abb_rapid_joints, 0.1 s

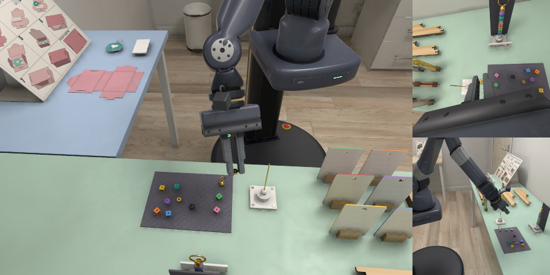R joints 47 42 94 62 30 82, 496 -321 126, 62 -1 -79, -1 -100 1, 11. Torso joints 480. Camera 819 -419 566, -69 9 -72, 18 98 -4
MoveAbsJ [46.9,42.5,93.6,62.1,30.1,81.8], vmax, fine, tool0;
g_MoveTo 11.1;
Set_torso [480.0];

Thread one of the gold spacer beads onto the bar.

MoveAbsJ [45.5,37.0,98.0,60.2,32.2,81.8], vmax, fine, tool0;
g_MoveTo 8.8;
